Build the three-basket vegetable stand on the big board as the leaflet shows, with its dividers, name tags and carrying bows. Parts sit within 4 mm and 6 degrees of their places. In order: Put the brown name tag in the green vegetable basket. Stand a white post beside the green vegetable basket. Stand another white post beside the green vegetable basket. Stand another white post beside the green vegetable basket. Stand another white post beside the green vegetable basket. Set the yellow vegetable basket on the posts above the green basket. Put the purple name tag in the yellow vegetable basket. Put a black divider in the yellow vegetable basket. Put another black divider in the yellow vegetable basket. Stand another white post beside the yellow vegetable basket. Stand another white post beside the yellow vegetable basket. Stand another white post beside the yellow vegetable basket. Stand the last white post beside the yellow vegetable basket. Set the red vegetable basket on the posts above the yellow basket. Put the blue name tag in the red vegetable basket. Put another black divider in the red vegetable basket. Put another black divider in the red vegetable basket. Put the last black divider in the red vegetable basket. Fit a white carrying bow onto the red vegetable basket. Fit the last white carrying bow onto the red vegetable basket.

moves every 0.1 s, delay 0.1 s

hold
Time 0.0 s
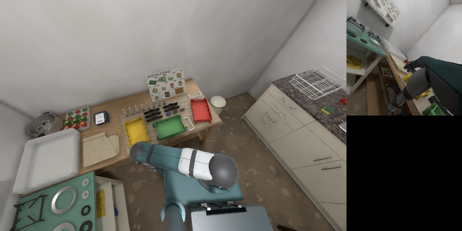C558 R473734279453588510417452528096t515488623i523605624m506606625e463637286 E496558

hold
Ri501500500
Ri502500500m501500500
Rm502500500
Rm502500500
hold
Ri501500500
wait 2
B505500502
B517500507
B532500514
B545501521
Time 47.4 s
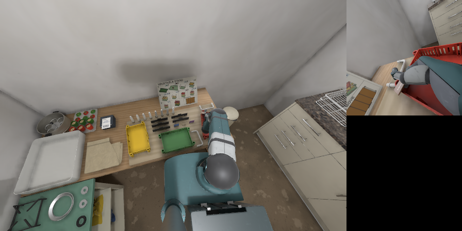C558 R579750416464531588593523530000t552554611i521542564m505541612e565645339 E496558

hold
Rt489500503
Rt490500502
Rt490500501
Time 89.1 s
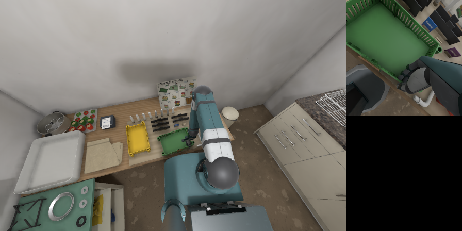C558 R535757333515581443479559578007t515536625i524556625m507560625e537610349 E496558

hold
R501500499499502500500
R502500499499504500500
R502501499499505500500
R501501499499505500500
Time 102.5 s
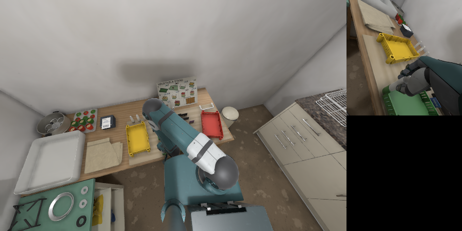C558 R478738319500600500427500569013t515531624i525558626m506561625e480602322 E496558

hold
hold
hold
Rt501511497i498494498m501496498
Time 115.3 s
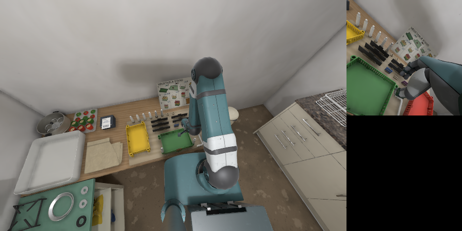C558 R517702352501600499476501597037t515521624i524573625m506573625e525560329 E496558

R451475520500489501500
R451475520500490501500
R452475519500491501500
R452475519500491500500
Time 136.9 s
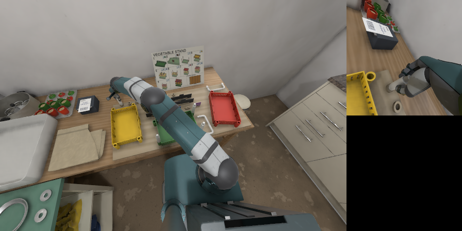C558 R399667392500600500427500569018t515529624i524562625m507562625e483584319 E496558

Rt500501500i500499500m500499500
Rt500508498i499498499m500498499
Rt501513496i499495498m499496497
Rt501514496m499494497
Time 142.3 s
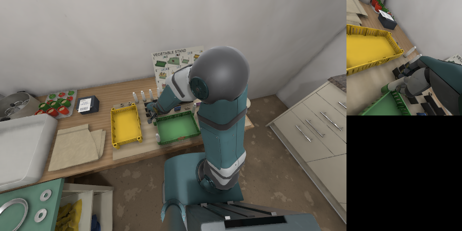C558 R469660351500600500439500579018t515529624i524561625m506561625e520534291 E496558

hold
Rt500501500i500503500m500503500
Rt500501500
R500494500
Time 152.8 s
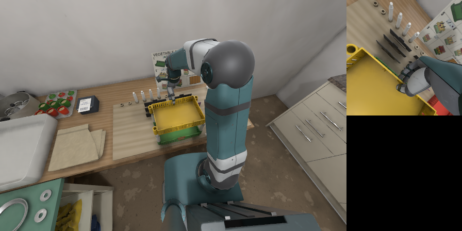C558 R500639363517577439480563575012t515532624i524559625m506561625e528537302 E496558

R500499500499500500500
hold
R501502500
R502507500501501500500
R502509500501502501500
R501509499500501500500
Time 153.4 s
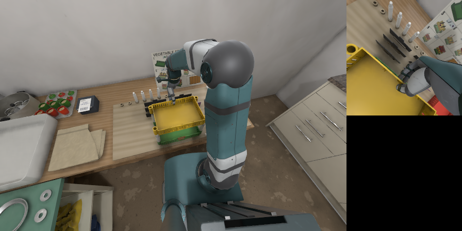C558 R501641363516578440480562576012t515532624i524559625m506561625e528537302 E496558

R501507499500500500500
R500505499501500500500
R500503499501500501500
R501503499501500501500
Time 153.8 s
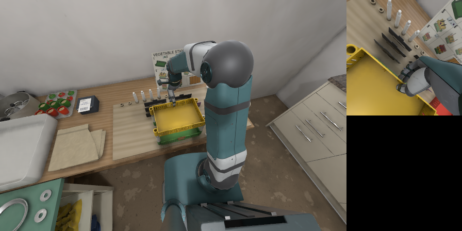C558 R501644363515580441480561577012t515532624i524559625m506561625e528537302 E496558

R501504500501500500500
R500506500500500500500
R500506499
hold
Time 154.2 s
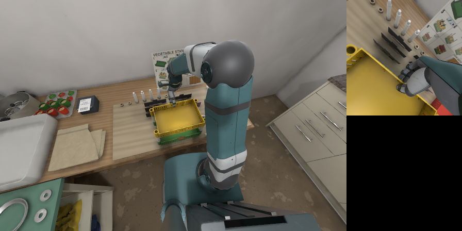C558 R501647363515581443480559578012t515532624i524559625m506561625e528537302 E496558

hold
hold
hold
hold
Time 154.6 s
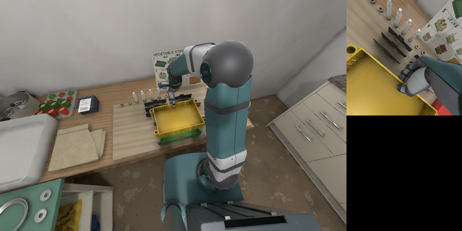C558 R501647363515581443480559578012t515532624i524559625m506560625e528537302 E496558

R500500500500500500500t500506498i499498499m500496498
Rt500499500i500499500m500499500
Rt500498500i500502500m500502500
Rt500496500i500504500m500505500
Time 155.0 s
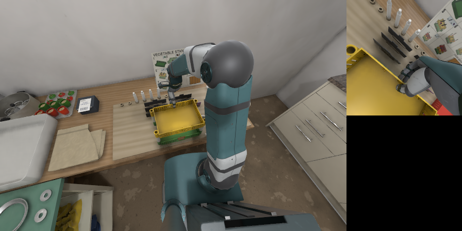C558 R501647363515581443480559578015t515531624i524560625m506561625e528537302 E496558

Ri500504500
hold
Ri500504500
Rm500501500
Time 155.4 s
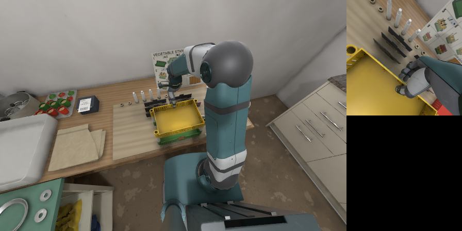C558 R501647363515581443480559578022t515528624i524564625m507565625e528537303 E496558

R500496500
R500489500
R500482500
R500479500
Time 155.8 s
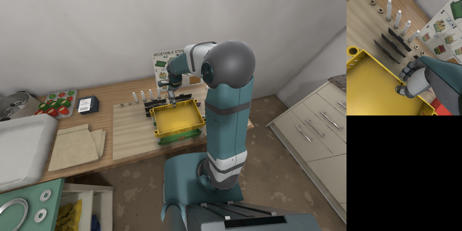C558 R501644363515581443480559578023t515528624i524566625m507566625e528537302 E496558

R500479500
R500481500
R501486500
hold
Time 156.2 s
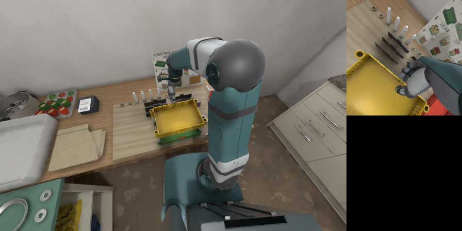C558 R501636363515581443480559578023t515528624i524566625m507566625e529535298 E496558

hold
hold
Rt505487501i498497500m498495499
R500499500i498493498m498493497
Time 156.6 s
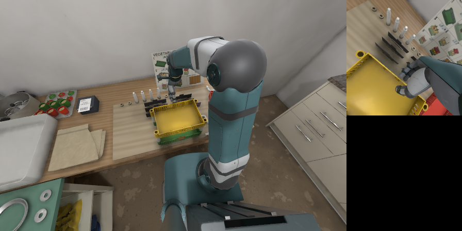C558 R501635363515581443480559578024t515527624i524566625m506566625e530534297 E496558

Rt505488500i499492498m498493497
Rt505494500i500492498m499493497
Rt505496499i499493497m500493496
Rt504498500i499493497m500493496
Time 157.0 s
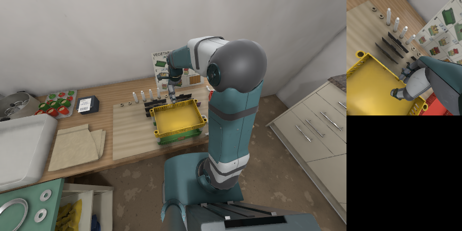C558 R501635363515581443480559578027t523513624i522555622m504555620e530534297 E496558

Rt504499500i499493497m501493496
Rt504499500i499493497m501494496
Ri499493496m500494496
Rt503500500i499493496m500494496
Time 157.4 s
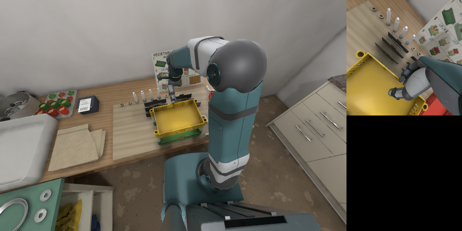C558 R501635363515581443480559578020t528512624i521547618m505547615e530534297 E496558

Rt503500500i499493496m500495497
Ri499494496m500496498
Rt502499500i499494496m500498499 B499500500
Rt502499500i499494496 B491500500
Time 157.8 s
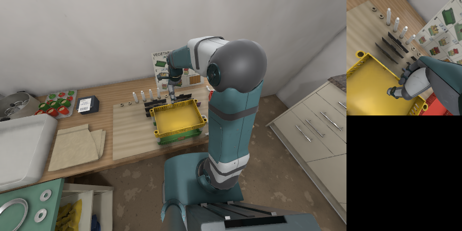C558 R501635363515581443480559578014t531511624i520538613m505542612e530534297 E496558

Rt502499500i499496496 B476500500
Rt502499500 B461500500
Rt502499500i500499498 B451500500
Rt502499500i500499498 B448500500
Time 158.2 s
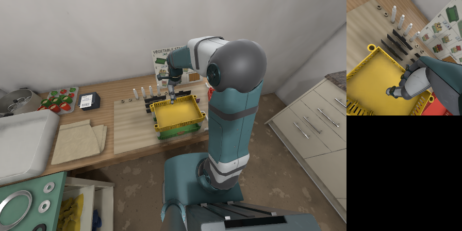C558 R501635363515581443480559578013t533510624i519534609m505542612e530534297 E496558

Rt502499500i500499498 B452500500
Rt502499500i500499498 B462500500
Rt502500500i500499498 B476500500
Rt502500500i500499498
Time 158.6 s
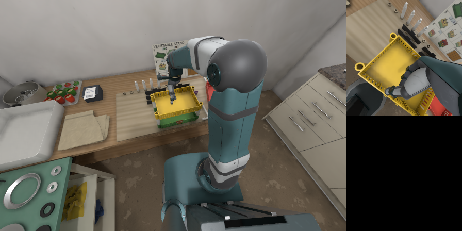C558 R501635363515581443480559578014t536509624i519533606m505542612e530534298 E496558

Rt502500500i500499498
Rt502500500i500499498
Rt502500500i500499498
Rt502500499i500499498
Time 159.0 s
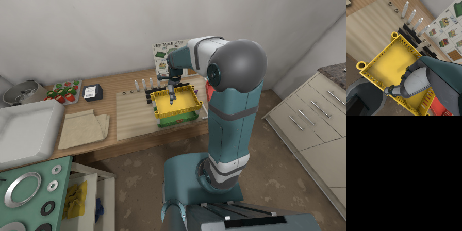C558 R501635363515581443480559578013t538509624i519532604m505542612e530534297 E496558

Rt502500499i500499498
Rt502500499i500499498
Rt502500500i500499498
Rt502500500i500500498
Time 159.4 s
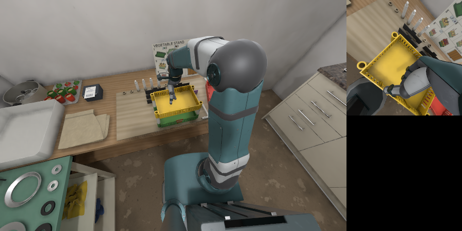C558 R501635363515581443480559578012t541509623i519530601m505542612e530534297 E496558

Rt502500500i500500498
R502497502500502500500t502500499i500500498
R507489507500506500500i500499498
R514484515500511500500t502500500i500499498
R522486525500519500500t502500500i500500498
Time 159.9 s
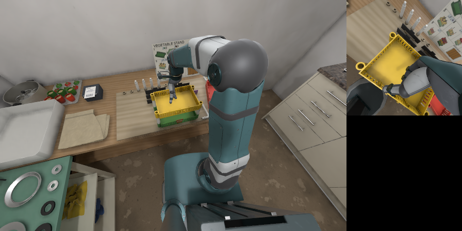C558 R503632365511581442485559579012t543509623i519530598m505542612e531534297 E496558

R527491532499524500500t502500500i500500498
R530497535499526500500t502500499i500500498
R532502536500526500500t502500499i500500498
R532505536500526500500t502500499i500500498
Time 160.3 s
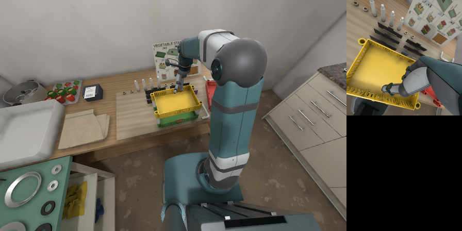C558 R514629378490580441513560579012t546509622i519530595m505542612e535538306 E496558

R533507536500526500500t502500500i500500498
R533509537500526500500t502500500i500500498
R533511537500527500500t502500500i500500498
R532515536500527500500t502500499i500500497
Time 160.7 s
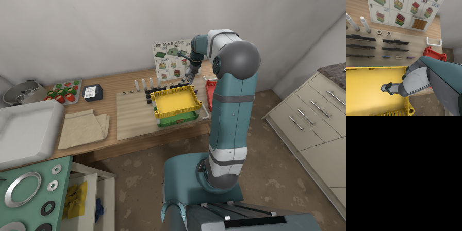C558 R528632395468580449543560567012t548509622i519530593m505542612e540546317 E496558

R530520535501526500500t502500499
R528527533501525500500i500500498
R524535530500525500500i500500498
R518542526500523500500i500500498
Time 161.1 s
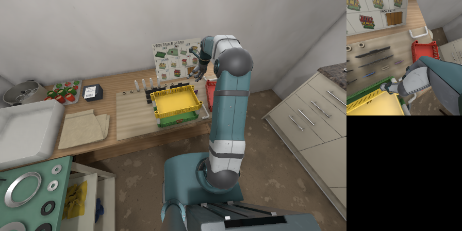C558 R540641410451580465565561546012t550509621i519529590m505542612e545557329 E496558

R514545521501521500500i500500498
R510547517501518500500i500500498
R506545513501514500500i500500498
R503537508501509500500i500500498
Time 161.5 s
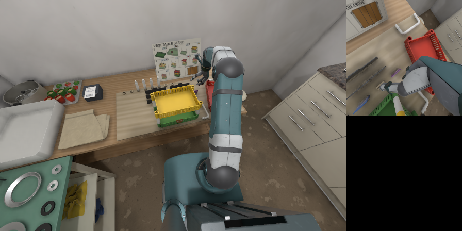C558 R545661420443580480576561525012t550509621i519530587m505542612e548570338 E496558

R501525504501505500500i500500498
R501511501t500501500i500500498
R500503500i500500498
Rt500502500i500501498
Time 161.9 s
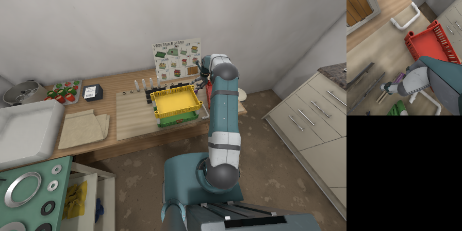C558 R546670421442580484577560520012t550509621i519530584m505542612e548573339 E496558

Rt500502500i500501498
R500500500t500502499i500501498
Rt501501499i500500498
Ri500500498
Rt501500500i500500498
Rt501503500i500501498
Rt501512500i500501498
Rt501512500i500501498
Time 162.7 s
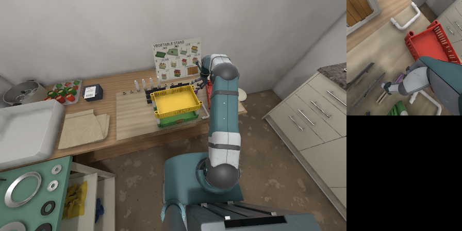C558 R546670421442580485577560520009t552512620i519531579m505542612e548573339 E496558

Rt501512500i500501498
Rt501512499i500501498
Rt500512499i500501498
Rt500512498i500501498
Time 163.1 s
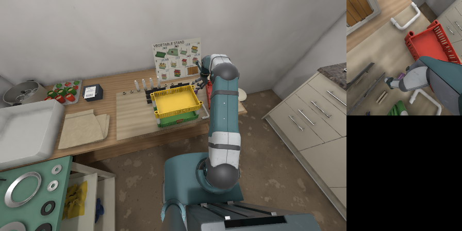C558 R546670421442580485577560520000t553527620i519532577m505542612e548573339 E496558

Rt500512498i500501498
Rt499512497i500501498
Rt499510498i500501498
Rt497507499
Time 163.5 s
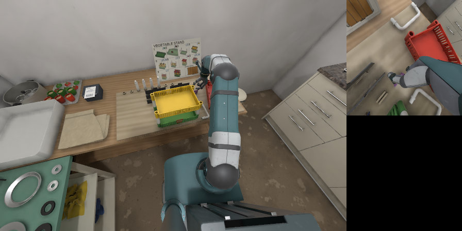C558 R546670421442580485577560520000t553542618i519534574m505542612e548573339 E496558

Rt496504500i500501498
Rt496501501
R500503500t497503500i501502497
R500509500t498502499i501502497
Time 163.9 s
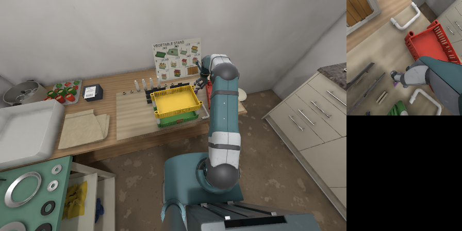C558 R546670421442580485577560520000t548548617i519535571m505542612e548574340 E496558

R501514500i501502497
R501516500i500502497
R500516500t499501499i500502497
R500516500i500503497
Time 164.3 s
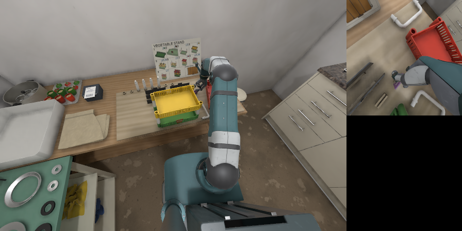C558 R546675421442580484577560520000t547550616i520537568m505542612e548576341 E496558

R500513500t499501499
Rt500501499i501503498
Rt500501499
hold
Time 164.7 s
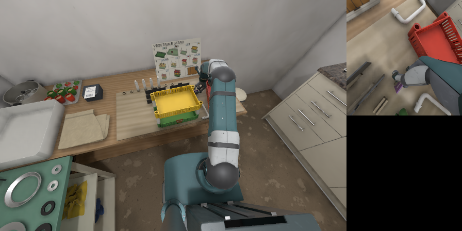C558 R546680421442580484577560520000t546552615i520541565m505542612e548579342 E496558

R500500500t500501499
Rt488501502
Rt488501502
Rt489501501
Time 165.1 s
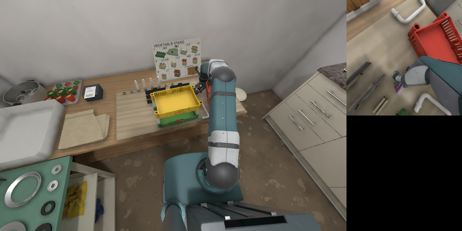C558 R546680421442580485577560520000t540553615i521542564m505542612e548579342 E496558

Rt491501500
Rt492501500
Rt492501500
Rt493501500
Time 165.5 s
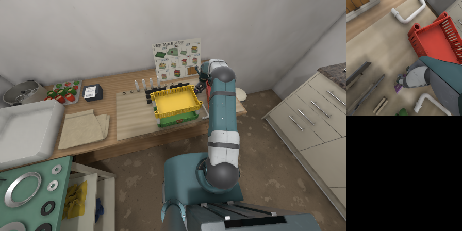C558 R546680421442580485577560520000t527554616i521542564m505542612e548579342 E496558

Rt494501500
Rt496500500
Rt498495501
Rt498491503m500499500
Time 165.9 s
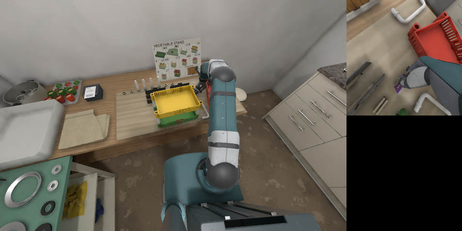C558 R546680421442580485577560520000t523554616i521542564m505541612e548579342 E496558

Rt498490503
Rt498491502
hold
hold
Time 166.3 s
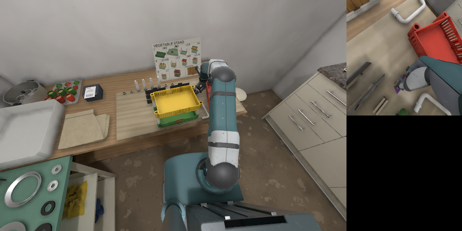C558 R546680421442580485577560520000t522545618i521542564m505540612e548579342 E496558

hold
hold
R500498500
R500493500
R500487500
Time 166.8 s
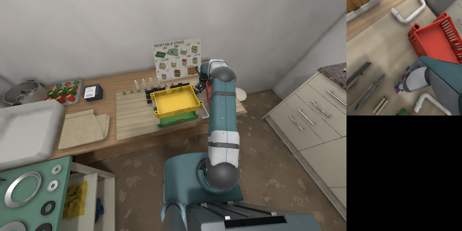C558 R546680421442580485577560520000t522543618i521542564m505540612e548578342 E496558

R500484500
R500486500
R500493500t498502499m500502500
Rt498505498
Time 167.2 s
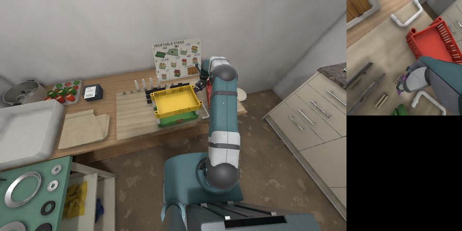C558 R546674421442580485577560520000t521543619i521542564m505540612e548575340 E496558

R500500500t498507498m500503501
Rt498507498
Rt497506498
Rm500498500
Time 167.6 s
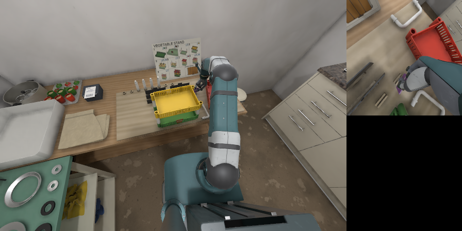C558 R546674421442580485577560520000t520548617i521542564m505544612e548575340 E496558

hold
hold
R498487499500501500500
R495473497501502500500
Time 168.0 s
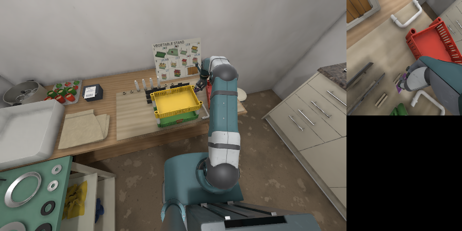C558 R546674421442580485577560520000t520549617i521542564m505543613e548575340 E496558

R491460494502502500500
R486453491502503500500
R482450489502503500500
R480450486502503500500
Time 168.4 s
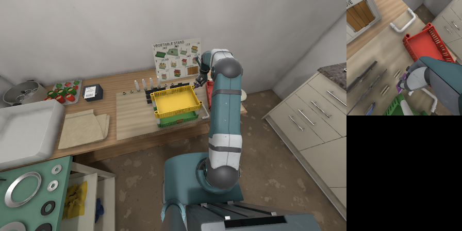C558 R542658419441580489578560519000t520549617i521542564m505543613e546564334 E496558

R479452482502504500500
R478455477502504500500
R478461469501504500500
R478468462501503501500
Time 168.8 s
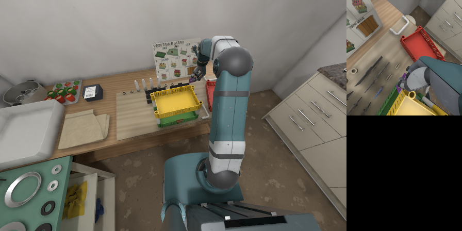C558 R533637412441580495579559517000t520549617i521542564m505543613e542549321 E496558

R480477456500502500500
R481485451499502500500
R483491448
R484495447499500500500
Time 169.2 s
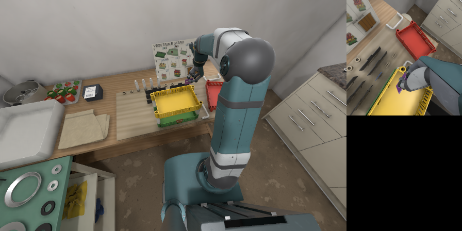C558 R523626390440580499579560514000t520549617i521542564m505543613e539534298 E496558

R484498446498500500500
R485501447
R485505448498499500500
R486509449498498500500
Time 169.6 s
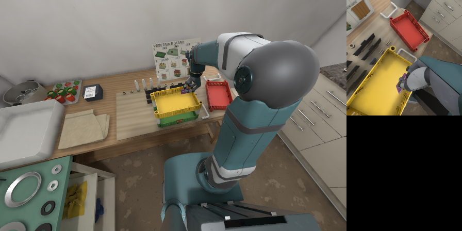C558 R517626367439579499579560513000t520549617i521542564m505543613e539528279 E496558

R488516456498497500500
R490522467
R494522483
R498518495
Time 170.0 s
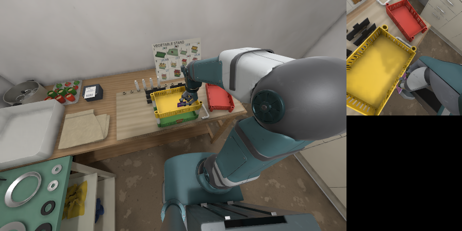C558 R512632351439579496578561514000t520549617i521542564m505543613e540527272 E496558

R500511499
R500504500
hold
hold
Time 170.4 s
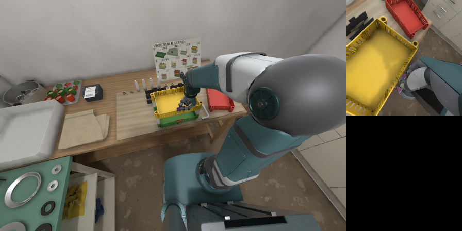C558 R511637350439579496578561514000t520549617i521542564m505543613e539527274 E496558

hold
R498500501501499500500
R497501503502499500500
R497502503
R499504502500500500500
